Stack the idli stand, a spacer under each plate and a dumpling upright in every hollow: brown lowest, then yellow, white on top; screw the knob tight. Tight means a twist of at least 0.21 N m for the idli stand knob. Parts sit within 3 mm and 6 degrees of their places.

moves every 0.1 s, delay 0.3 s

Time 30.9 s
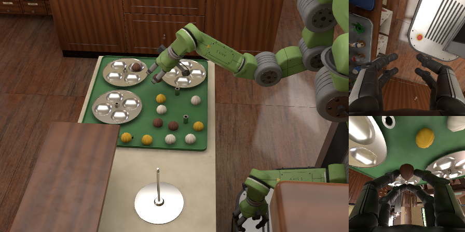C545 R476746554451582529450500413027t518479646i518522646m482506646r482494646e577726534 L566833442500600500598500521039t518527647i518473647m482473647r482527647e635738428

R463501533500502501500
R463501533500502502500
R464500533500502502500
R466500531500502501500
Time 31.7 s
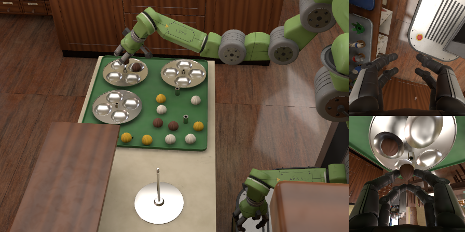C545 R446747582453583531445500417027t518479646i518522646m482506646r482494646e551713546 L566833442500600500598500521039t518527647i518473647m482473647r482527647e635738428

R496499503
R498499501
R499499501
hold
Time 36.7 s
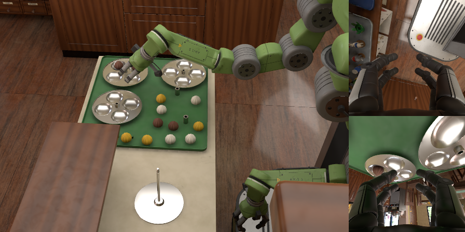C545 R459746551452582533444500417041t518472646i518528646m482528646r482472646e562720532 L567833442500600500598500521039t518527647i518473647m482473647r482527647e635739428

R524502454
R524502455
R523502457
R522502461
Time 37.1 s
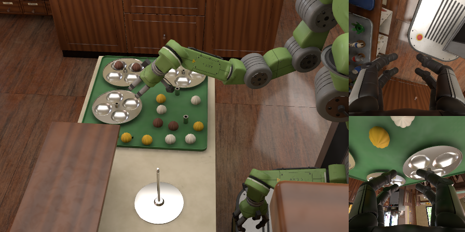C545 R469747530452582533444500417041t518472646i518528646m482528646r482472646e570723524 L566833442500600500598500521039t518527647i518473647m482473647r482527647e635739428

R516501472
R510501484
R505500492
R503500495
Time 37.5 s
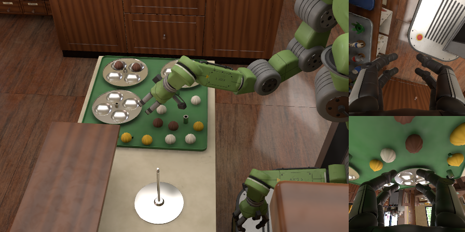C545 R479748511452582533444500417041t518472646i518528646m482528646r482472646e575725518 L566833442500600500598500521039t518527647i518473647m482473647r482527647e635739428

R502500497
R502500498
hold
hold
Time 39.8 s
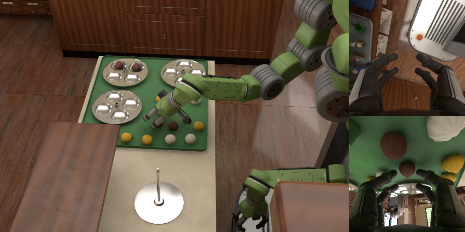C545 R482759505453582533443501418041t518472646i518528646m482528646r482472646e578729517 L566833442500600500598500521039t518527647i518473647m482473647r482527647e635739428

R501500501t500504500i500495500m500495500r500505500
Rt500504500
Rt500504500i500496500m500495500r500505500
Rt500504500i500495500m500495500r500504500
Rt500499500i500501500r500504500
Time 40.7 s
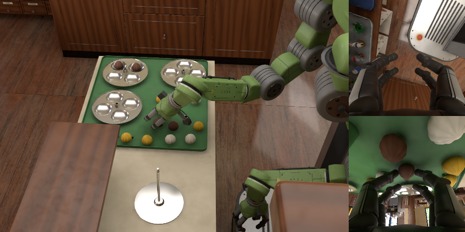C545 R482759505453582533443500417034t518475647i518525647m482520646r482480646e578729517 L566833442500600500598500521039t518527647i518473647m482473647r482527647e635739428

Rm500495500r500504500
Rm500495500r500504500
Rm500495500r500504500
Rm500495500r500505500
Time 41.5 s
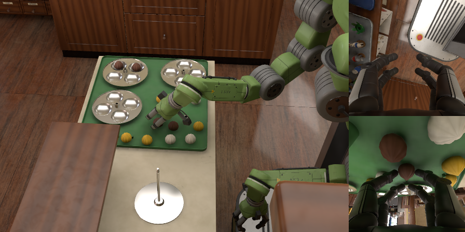C545 R482759505453582533443500417035t518474646i518525647m482509647r482489646e578729517 L566833442500600500598500521039t518527647i518473647m482473647r482527647e635739428

Rt500503499i500494499m500496498r500504498
Rt500502500i500497500m500498499r500503499
Rt500504500i500495500
Rt500502500i500496499m500494498r500506498
Rt500505498i500492497m500490496r500510496
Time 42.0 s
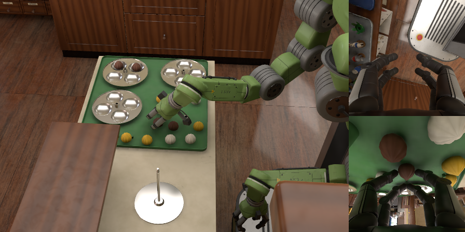C545 R482759505453582533443500417034t518475646i518525647m482506647r482493647e578729517 L566833442500600500598500521039t518527647i518473647m482473647r482527647e635739428

hold
Rt500506498i500492498m500489496r500511496
hold
hold
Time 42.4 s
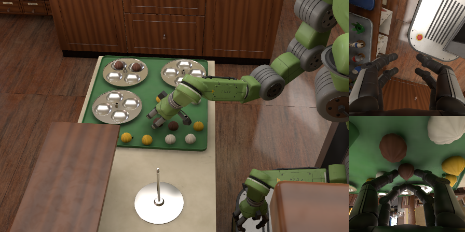C545 R482759505453582533443500417031t518476646i518522646m482505647r482494647e578729517 L566833442500600500598500521039t518527647i518473647m482473647r482527647e635739428

R501490500
R501480500
R500474501
R499472504
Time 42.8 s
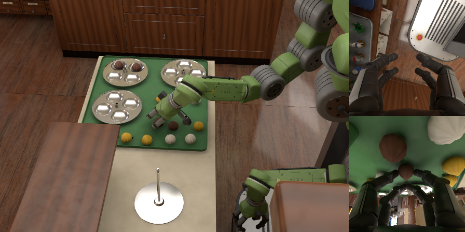C545 R482759505453582533443500417029t518476646i518521646m482505647r482494647e578729517 L566833442500600500598500521039t518527647i518473647m482473647r482527647e635739428

R496476512
R491484522
R486492533
R482498542
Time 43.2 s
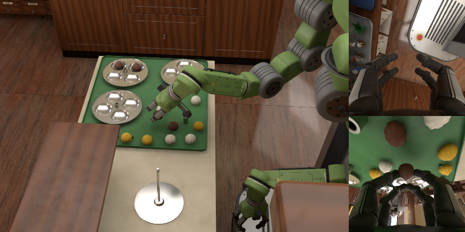C545 R481748507453582532444500417029t518477646i518521646m482505647r482494647e575725517 L566833442500600500598500521039t518527647i518473647m482473647r482527647e635739428

R480501546
R480501548
R480501548
R480502547
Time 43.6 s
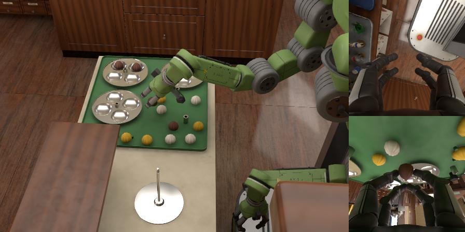C545 R474745522453582533443500417028t518477646i518521646m482505647r482494647e571724523 L566833442500600500598500521039t518527647i518473647m482473647r482527647e635739428

R480502547
R480501547500500501500
R481501545
R483501541
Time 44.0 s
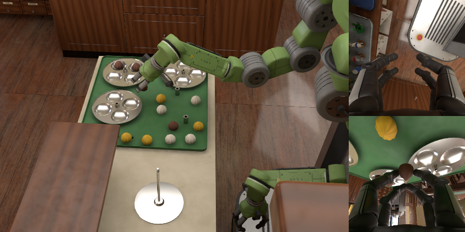C545 R465746543453582533443501418028t518477646i518521646m482505647r482494647e565723530 L566833442500600500598500521039t518527647i518473647m482473647r482527647e635739428

R488500528
R494500516
R497500508
R498499505
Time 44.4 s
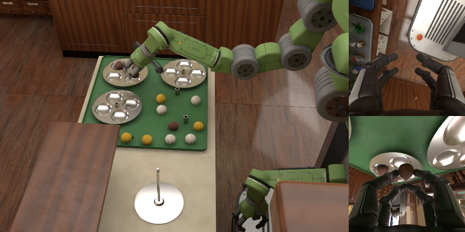C545 R458747561453582533443500418028t518477646i518521646m482505647r482494647e560721536 L566833442500600500598500521039t518527647i518473647m482473647r482527647e635739428

R499499503
R500500502
hold
hold
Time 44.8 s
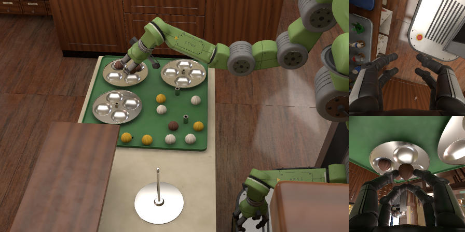C545 R455747566453582533443500418028t518477646i518521646m482505647r482494647e558720539 L567833442500600500598500521039t518527647i518473647m482473647r482527647e635739428

hold
hold
hold
R501499499
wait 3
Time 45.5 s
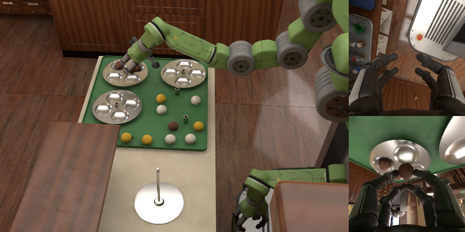C545 R455747566453582533443500418028t518477646i518521646m482505647r482494647e558720539 L566833442500600500598500521039t518527647i518473647m482473647r482527647e635739428

R502507500
R502516500
R501519500
R501518500
R501514500
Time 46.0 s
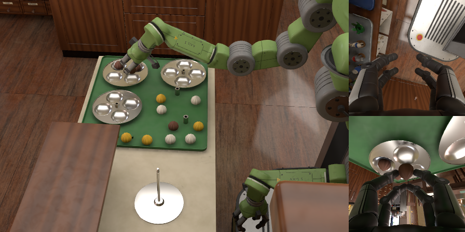C545 R455749566453582533443500418028t518477646i518521646m482505647r482494647e558720539 L566833442500600500598500521039t518527647i518473647m482473647r482527647e635739428

R501509500t500504499i500495499m500492497r500508497
Rt500501500i500498500m500497499r500503499
Rt500499500i500501500m500501500r500499500
Rt500499500i500501500m500501500r500499500
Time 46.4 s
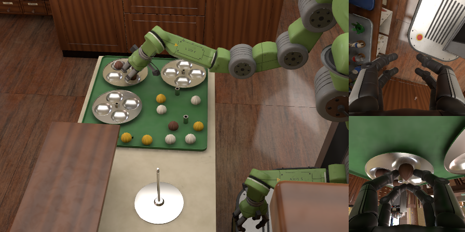C545 R455757566453582533443500418028t518477646i518521646m482505647r482494647e559723539 L566833442500600500598500521039t518527647i518473647m482473647r482527647e635739428

R501500500t500498500i500502500m500502500r500498500
Rt500498500i500502500m500502500r500498500
Rt500494500i500506500m500507499r500493499
Ri500506500m500512499r500488499
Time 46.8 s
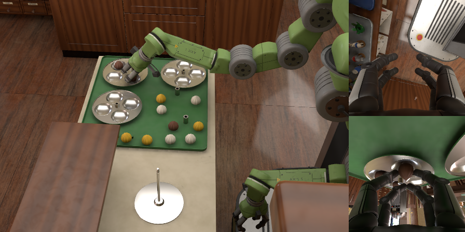C545 R455758566453582533443500418031t518475646i518522647m482507648r482492648e560724539 L566833442500600500598500521039t518527647i518473647m482473647r482527647e635739428

Rt500497500i500504500m500516499r500484499
Rt500497501i500501500m500513500
hold
Rt500500501i500498500
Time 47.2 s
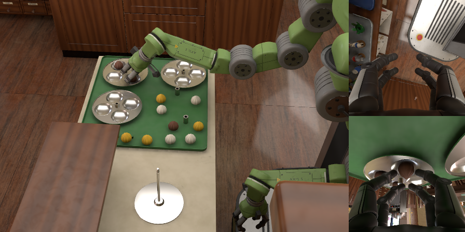C545 R455758566453582533443500418039t518472646i518527647m482512647r482487647e560724539 L566833442500600500598500521039t518527647i518473647m482473647r482527647e635739428

Rm500499499r500501500
R501500500t500504499i500493498m500493498r500507498
Rt500505499i500492498m500492498r500509498
R501498500t500505499i500493498
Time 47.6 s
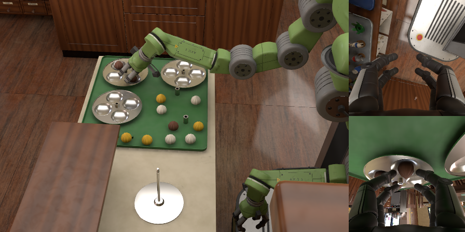C545 R455758566453582533443500418039t518471647i518527646m482525647r482474647e560723539 L566833442500600500598500521039t518527647i518473647m482473647r482527647e635739428

R501489500t500502500i500498500m500499500r500501500
R501481499t500498500i500504501m500507501r500494501
R502475498t500495501i500509502m500511502r500489502
R503473495500499500500
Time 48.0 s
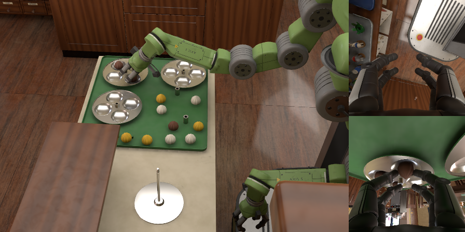C545 R455756566453582533443500418027t518476646i518520645m482518645r482482645e560723539 L566833442500600500598500521039t518527647i518473647m482473647r482527647e635739428

R509479487500495500500
R515488478500492500500m500502500
R521496468500489500500
R525500461500486500500
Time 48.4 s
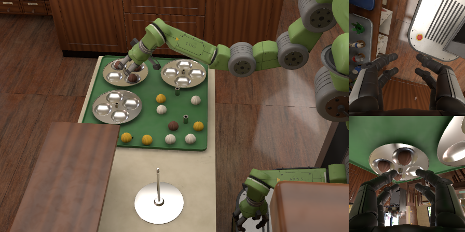C545 R457746563451582531446500416040t518472647i518528647m482528647r482472647e560721538 L566833442500600500598500521039t518527647i518473647m482473647r482527647e635739428

R527502458500485499500
R528503457500485499500
R528503457500485500500
R527503457499485500500
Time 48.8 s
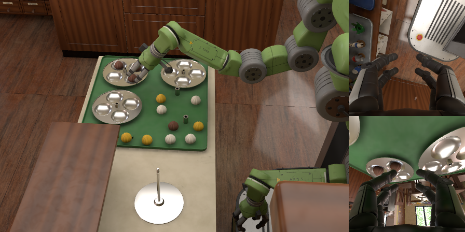C545 R465745549447581523461500408041t518471647i518528647m482528647r482472647e568725535 L567833442500600500598500521039t518527647i518473647m482473647r482527647e635739428

R527502457499485499500
R527502458500485499500
R527502458500485500500
R527503458500485500500
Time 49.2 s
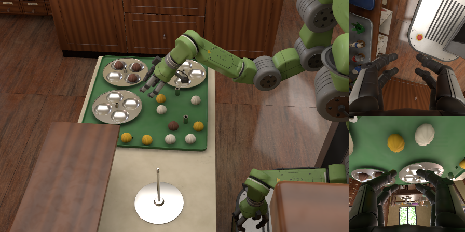C545 R477746530443582510483500402041t518471647i518528647m482528647r482472647e579730531 L566833442500600500598500521039t518527647i518473647m482473647r482527647e635739428

R526502459499486499500
R523502464499487499500
R517502474500491500500
R510501485500495500500
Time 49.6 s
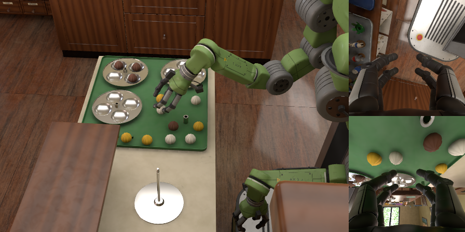C545 R488747511442582498505501400041t518471647i518528647m482528647r482472647e589733528 L567833442500600500598500521039t518527647i518473647m482473647r482527647e635739428

R506501492499497499500
R504500495499498500500
R502500497500498500500
R501500498
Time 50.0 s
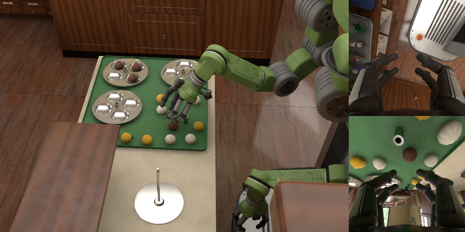C545 R494748501443582491516500401041t518471647i518528647m482528647r482472647e594734528 L567833442500600500598500521039t518527647i518473647m482473647r482527647e635739428

hold
Re507489503 Le499497500
Re506488502 Le499498500
hold
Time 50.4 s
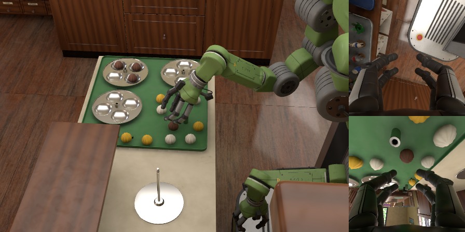C545 R495748499444582490519500402041t518471647i518528647m482528647r482472647e594734527 L567833442500600500598500521039t518527647i518473647m482473647r482527647e635739428

hold
R501508501
R501515501
R501518501
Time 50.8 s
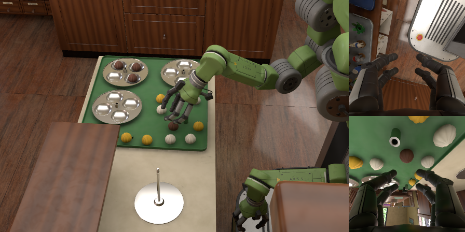C545 R495748499444582490519500402041t518471647i518528647m482528647r482472647e595731528 L566833442500600500598500521039t518527647i518473647m482473647r482527647e635738428

R501518500
R501516500
R501512500
R501507500
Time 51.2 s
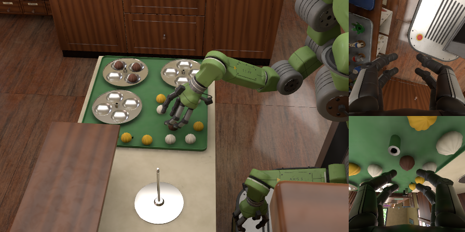C545 R495756499444582490518500402041t518471647i518528647m482528647r482472647e598734529 L566833442500600500598500521039t518527647i518473647m482473647r482527647e635738428

hold
R500500501
Rt500503500i500497500m500497500r500503500
Rt500505500i500495500m500495500r500505500
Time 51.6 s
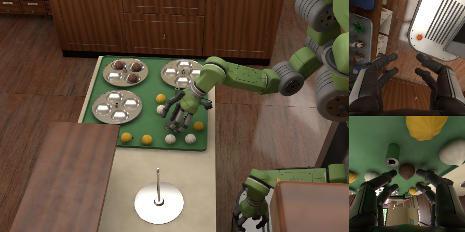C545 R495759499444582489519500402041t518471647i518528647m482528647r482472647e599735529 L567833442500600500598500521039t518527647i518473647m482473647r482527647e635738428

Rt500505500i500495500m500495500r500505500
Rt500505500i500495500m500495500r500505500
Rt500501500i500499500m500495500r500505500
Rm500495500r500505500
R501500500m500495500r500505500
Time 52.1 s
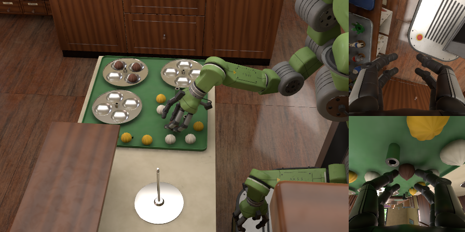C545 R495759499444582489519500402033t518476647i518525647m482524647r482476647e599735529 L567833442500600500598500521039t518527647i518473647m482473647r482527647e635738428

Rm500495500r500505500
Rm500495500r500505500
Rm500495500r500505500
Rm500495500r500505500
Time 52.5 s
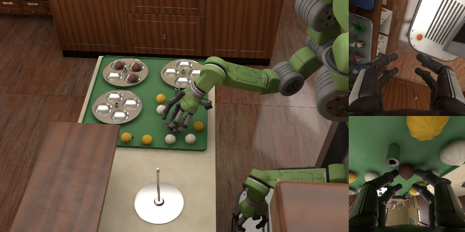C545 R495759499444582489519500402033t518476647i518525647m482518647r482482647e599735529 L567833442500600500598500521039t518527647i518473647m482473647r482527647e635738428

Rm500495500r500505500
Rm500495500r500505500
Rm500494500r500505500
Rm500494500r500506500
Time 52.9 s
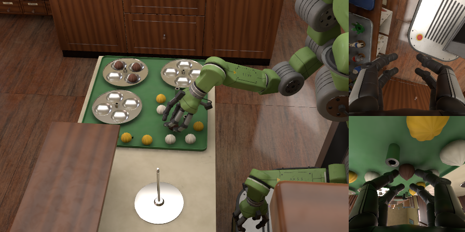C545 R495759499444582489519500402033t518476647i518525647m482512647r482488647e599735529 L567833442500600500598500521039t518527647i518473647m482473647r482527647e635738428

Rt500502499i500497499m500498499r500502499
Rt500506498i500492498m500495497r500505497
Rt500507498i500490497m500493496r500507496
hold
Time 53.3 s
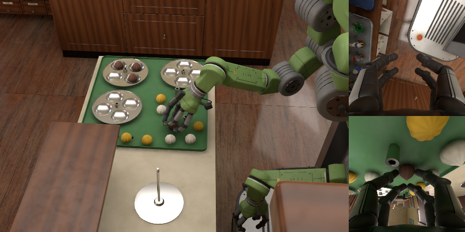C545 R495759499444582489519500402032t518476647i518524647m482507647r482493647e599735529 L567833442500600500598500521039t518527647i518473647m482473647r482527647e635738428

hold
hold
hold
R500499501
hold
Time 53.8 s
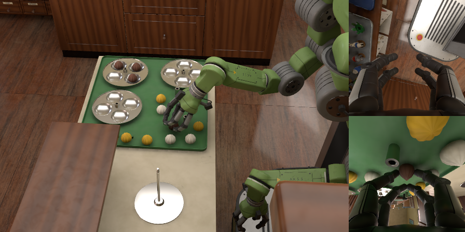C545 R495759499444582489519500402029t518478646i518523646m482506646r482494646e599735529 L567833442500600500598500521039t518527647i518473647m482473647r482527647e635738428

hold
R500500500
hold
R501498500
R501490500
R500481501
R500474501
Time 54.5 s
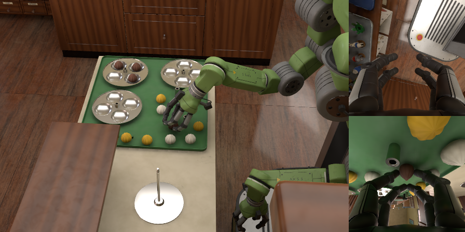C545 R495759499444582489519500402028t518478646i518522646m482506646r482494646e599735529 L567833442500600500598500521039t518527647i518473647m482473647r482527647e635738428

R499473503
R492477510500502500500
R484483518500505500500
R476492528500507500500
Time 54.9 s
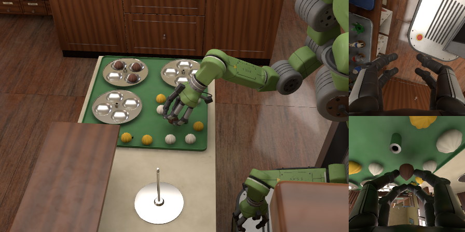C545 R495751500443582489519500402028t518478646i518522646m482506646r482494646e597733529 L567833442500600500598500521039t518527647i518473647m482473647r482527647e635738428

R470498535500508500500
R468501538500508500500
R467501539500508500500
R467501540500509501500
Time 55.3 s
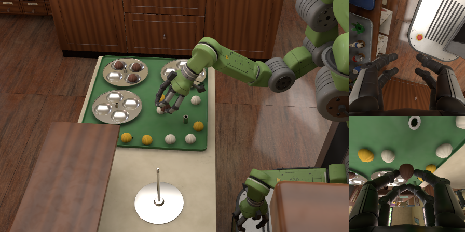C545 R485745512443582495509500400028t518478646i518522646m482506646r482494646e587729529 L567833442500600500598500521039t518527647i518473647m482473647r482527647e635738428

R467501540500509501500
R467501539500509500500
R467501539501509501500
R467501539501509501500
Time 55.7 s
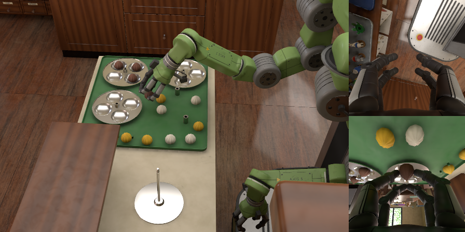C545 R472746527443582501498499400028t518478646i518522646m482506646r482494646e579727531 L566833442500600500598500521039t518527647i518473647m482473647r482527647e635738428

R467501539500509501500
R467500539500509501500
R468500539501509501500
R469500536501509501500
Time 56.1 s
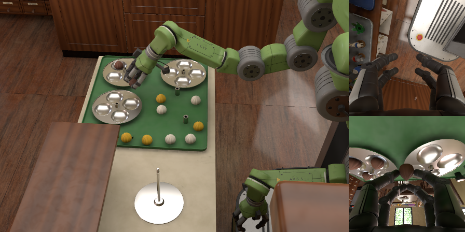C545 R457747545444582508485500401028t518478646i518522646m482506646r482494646e566723535 L566833442500600500598500521039t518527647i518473647m482473647r482527647e635738428

R472500532500508501500
R480500524500505501500
R489500514500503501500
R495499507500502501500
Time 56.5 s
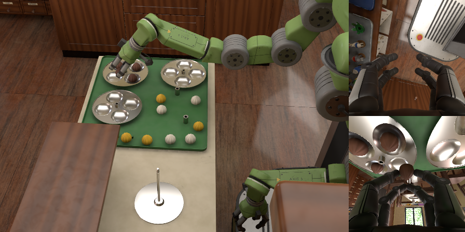C545 R442747562445582516472500404028t518478646i518522646m482506646r482494646e553714541 L566833442500600500598500521039t518527647i518473647m482473647r482527647e635738428

R497498504
R499500502500501500500
R499500501
hold
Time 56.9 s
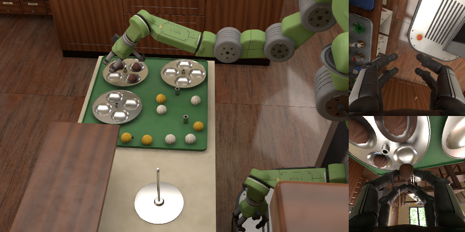C545 R437747568446582518468499405028t518478646i518522646m482506646r482494646e547709544 L566833442500600500598500521039t518527647i518473647m482473647r482527647e635738428

hold
hold
hold
hold
R501498499
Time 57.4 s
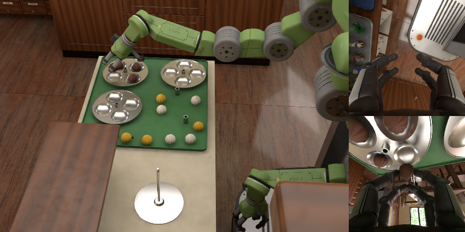C545 R437748569446582518467499406028t518478646i518522646m482506646r482494646e546709545 L566833442500600500598500521039t518527647i518473647m482473647r482527647e635738428

Rt500506498i500493499r500507497
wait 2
R502508500
R502516500501500500500
R501520500
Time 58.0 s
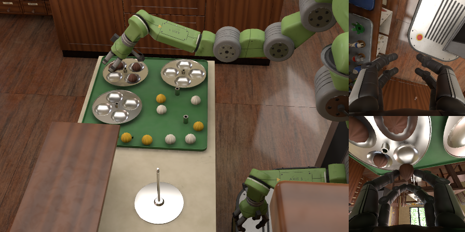C545 R437747569446582519467499406028t518478646i518522647m482506646r482494646e546709545 L566833442500600500598500521039t518527647i518473647m482473647r482527647e635738428

R500517500
R501513500
R501509499t500504499i500494498m500495498r500505498
Rt500501499i500498499m500498499r500502499
